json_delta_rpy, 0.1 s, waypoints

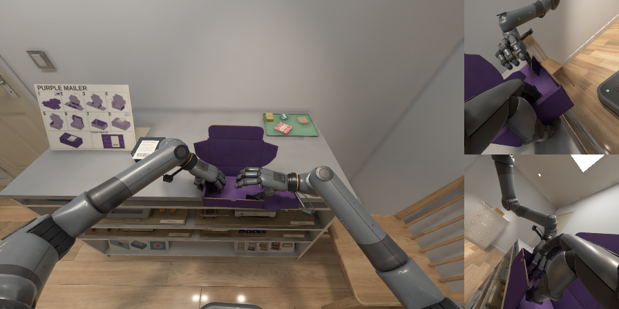R 476 -31 927, 8 69 -72, 10 71 70, 74, tips 17 2 124, 28 92 125, 6 92 125, -17 92 121. L 512 110 867, 0 -4 -100, 3 100 -4, 44, tips 17 -17 123, 26 -78 124, 6 -77 124, -15 -77 121. Base. Camera 125 5 1451, 71 4 -71, 5 -100 0

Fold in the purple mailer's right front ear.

{"right": {"position": {"x": 16.6, "y": -36.2, "z": 16.6}, "rotation": {"roll": 1.8, "pitch": -0.1, "yaw": -4.5}, "grip": 0.78, "thumb": {"thumb_x": 1.2, "thumb_y": 0.1, "thumb_z": 0.0}, "index": {"index_x": 0.1, "index_y": 0.4, "index_z": 0.1}, "middle": {"middle_x": 0.0, "middle_y": 0.3, "middle_z": -0.2}, "ring": {"ring_x": -0.1, "ring_y": -0.2, "ring_z": 0.1}}, "left": {"position": {"x": 1.8, "y": 1.0, "z": -16.6}, "rotation": {"roll": 2.0, "pitch": 0.4, "yaw": 0.4}, "grip": 0.51, "thumb": {"thumb_x": -0.4, "thumb_y": 0.6, "thumb_z": 0.1}, "index": {"index_x": 0.8, "index_y": -3.7, "index_z": 1.4}, "middle": {"middle_x": 0.0, "middle_y": -6.8, "middle_z": 2.9}, "ring": {"ring_x": 0.4, "ring_y": -0.1, "ring_z": -0.1}}}
